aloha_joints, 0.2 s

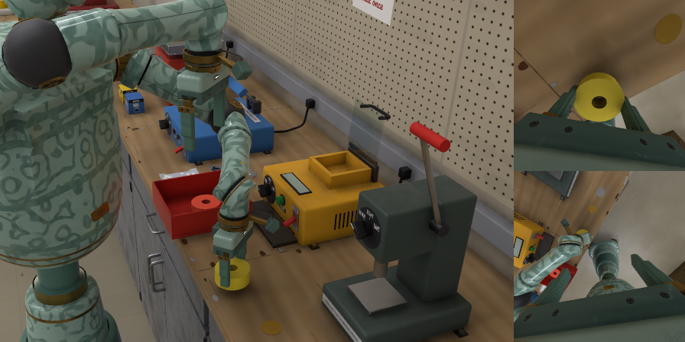R joints 126 11 -101 87 -91 107 -142, 409 -9 424, 0 0 -100, 0 -100 0, 110. L joints 61 24 -84 91 92 -99 97, 422 88 46, -1 -2 -100, 0 -100 2, 74. Torso joints 474. Camera 870 -902 861, -33 83 -46, 92 38 2
[1.057, 0.425, -1.464, 1.593, 1.609, -1.732, 1.697, 0.67, 2.205, 0.200, -1.770, 1.521, -1.583, 1.872, -2.486, 1.00, 0.474]

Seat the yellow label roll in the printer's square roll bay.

[1.144, 0.493, -1.450, 1.686, 1.738, -1.814, 1.746, 0.58, 2.204, 0.199, -1.770, 1.521, -1.583, 1.872, -2.486, 1.00, 0.474]
